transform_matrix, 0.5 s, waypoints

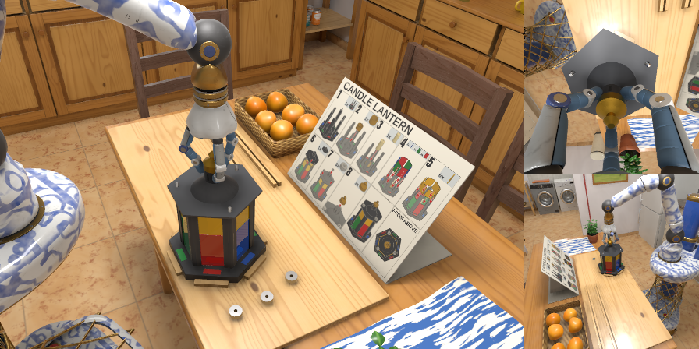R 351 -309 235, -1 0 -100, 47 -88 -1, 31, tips 0 -23 145, 20 11 145, -21 11 145. Base. Camera -147 -806 763, 63 48 -61, 62 -78 3
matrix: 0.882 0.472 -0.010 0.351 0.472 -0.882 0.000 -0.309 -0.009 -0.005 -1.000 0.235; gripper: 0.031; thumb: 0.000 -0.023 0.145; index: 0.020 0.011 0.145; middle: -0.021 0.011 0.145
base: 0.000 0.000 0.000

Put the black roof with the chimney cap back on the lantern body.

matrix: 0.882 0.471 -0.012 0.351 0.471 -0.882 0.002 -0.309 -0.010 -0.007 -1.000 0.235; gripper: 0.037; thumb: 0.000 -0.027 0.145; index: 0.023 0.013 0.146; middle: -0.024 0.014 0.146
